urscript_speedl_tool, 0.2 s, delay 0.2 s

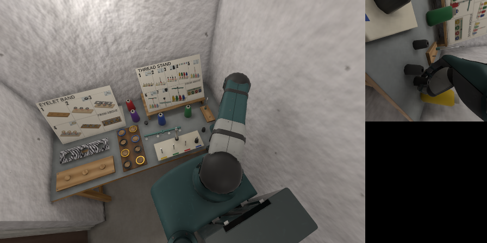R 244 994 514, 54 82 19, -34 0 94, 17, tips 15 31 124, 21 64 125, 4 61 125. Base. Camera 1021, 0 86 52, 100 0 0

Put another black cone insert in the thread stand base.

speedl(in_tool([-0.045, -0.011, -0.119, -0.01, 0.06, -0.05]), a=5)
rq_move(250)
set_thumb([0.000, 0.005, -0.004])
set_index([0.000, 0.000, 0.000])
set_middle([0.000, 0.000, 0.000])
set_base([0.000, 0.000, 0.00])
